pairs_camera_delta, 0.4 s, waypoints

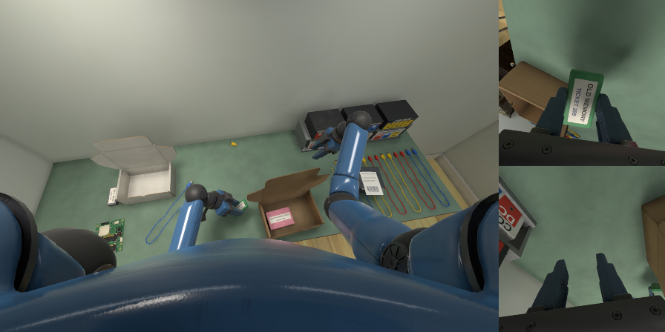R 296 -62 849, -40 42 81, -4 88 -47, 40. L -50 182 817, 60 37 71, -37 -66 66, 41. Base. Head 0 62. Camera 880, 0 -47 -88

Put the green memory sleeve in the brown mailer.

R: position x=+0 y=+0 z=+0 | L: position x=+80 y=+52 z=-72 rotation rx=+5.5 ry=+1.0 rz=+8.7 grip=-3 | base forward=+0 left=+0 turn_left=+0.0
